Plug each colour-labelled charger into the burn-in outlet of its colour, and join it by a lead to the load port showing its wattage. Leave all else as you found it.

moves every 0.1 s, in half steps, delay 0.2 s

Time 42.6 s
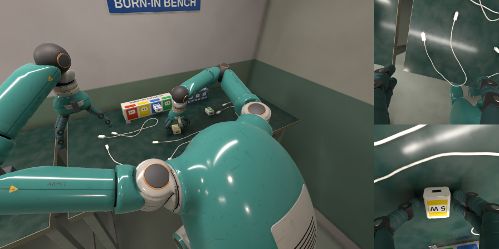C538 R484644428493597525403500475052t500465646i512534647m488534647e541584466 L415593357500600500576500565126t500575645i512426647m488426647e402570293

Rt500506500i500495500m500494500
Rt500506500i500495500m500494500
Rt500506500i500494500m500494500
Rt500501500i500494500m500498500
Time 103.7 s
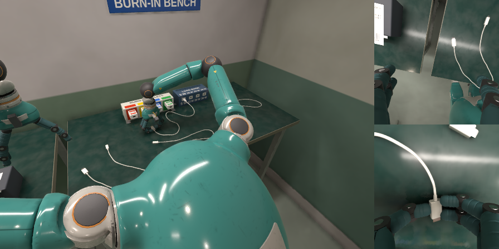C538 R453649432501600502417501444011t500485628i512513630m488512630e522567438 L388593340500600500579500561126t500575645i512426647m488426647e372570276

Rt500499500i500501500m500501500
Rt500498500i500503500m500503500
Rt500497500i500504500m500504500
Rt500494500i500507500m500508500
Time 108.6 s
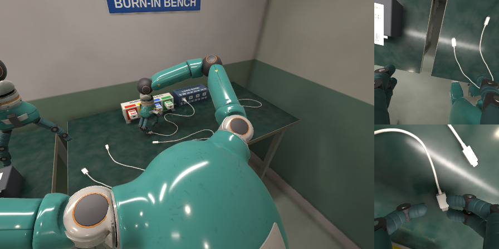C538 R451643426500600501461501408027t500477629i512521630m488522631e522566438 L388593340500600500579500561126t500575645i512426647m488426647e372570277

R499502498500492500500
hold
R500500500
R500502500
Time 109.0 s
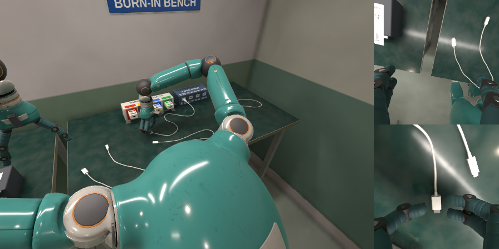C538 R451643425500600501473501404027t500477629i512521630m488522631e521566438 L388593340500600500579500561126t500575645i512426647m488426647e372570276

R499510498
R496520497
R496524497
R497522499
R500520500498500501500
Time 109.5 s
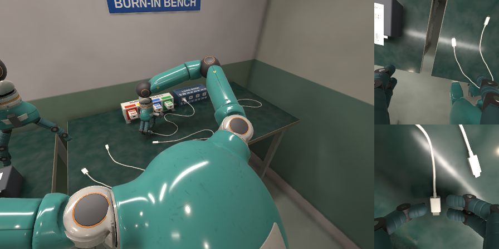C538 R450646424500600501473501404027t500477629i512521630m488522631e520568438 L388593340500600500579500561126t500575645i512426647m488426647e372570276

R500518500
hold
R500504500
hold
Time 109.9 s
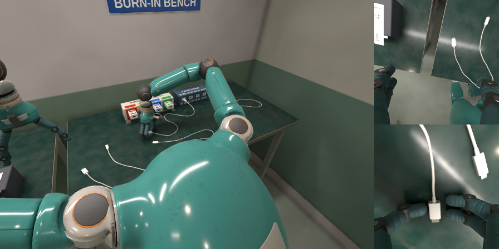C538 R450650424500600501473501404027t500477629i512521630m488522630e520569439 L388593340500600500579500561126t500575645i512426647m488426647e372570276

Rt500500501
Rt500504501i500496501m500496501
Rt500505500m500495500
Ri500495500m500495500
Rt500503500i500495500m500495500
Ri500495500m500495500
Rt500502500i500495500m500495500
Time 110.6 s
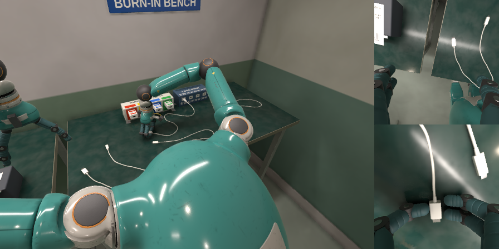C538 R450649424500600501473501404018t500482629i512517630m488517630e520569439 L388593340500600500579500561126t500575645i512426647m488426647e372570276

Rt500503500i500495500m500495500
Rt500499500i500500501m500499500
Rt500504497i500497498m500496498
Rt500510494i500493495m500492495
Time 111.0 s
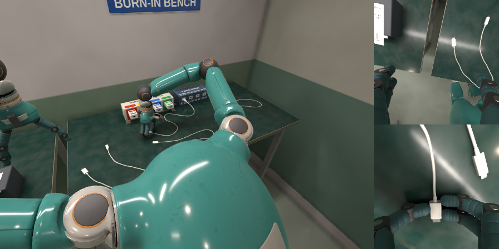C538 R450649424500600501473501404013t500483629i512513631m488513631e520569439 L388593340500600500579500561126t500575645i512426647m488426647e372570276

R501500502t500514492i500490494m500489494
R500486500t500512493
R501464502500504500500t500513493i500489495m500489495
R503426505502516499500
